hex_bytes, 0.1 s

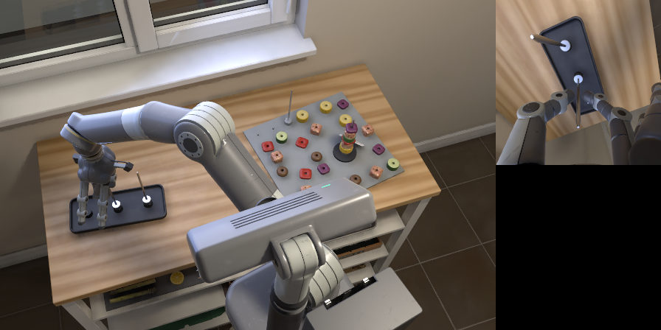R -414 1285 750, 0 100 0, -21 0 -98, 12, tips 0 -19 175, 30 124 157, 0 17 178, -30 124 157. Base. Camera 2266, 0 84 54, 100 0 0

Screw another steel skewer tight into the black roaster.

800800800801800557FA7800800800800800800800800800800800800800800800
